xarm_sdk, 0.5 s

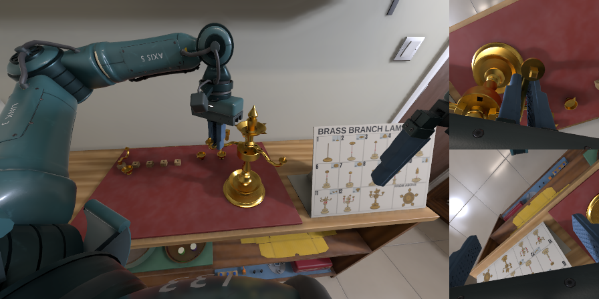R 320 -148 343, 0 0 -100, 0 100 0, 110. L 388 196 264, -3 1 -100, 8 100 0, 9. Base. Head 26 37. Camera 107 38 487, 72 35 -60, 44 -90 0
right.set_servo_cartesian([319.6, -148.3, 342.7, 180.0, 0.0, -180.0])
right.set_gripper_position(850)
left.set_servo_cartesian([387.8, 195.9, 264.1, 179.8, -1.8, 175.3])
left.set_gripper_position(67)
base.move(0.0, 0.0, 0.0)
head.move(25.8, 37.2)

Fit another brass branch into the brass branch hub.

right.set_servo_cartesian([319.6, -148.5, 342.7, 180.0, 0.0, -180.0])
left.set_servo_cartesian([392.5, 142.5, 246.1, 179.8, -1.8, 175.2])
left.set_gripper_position(0)
base.move(-0.1, -0.1, 0.0)
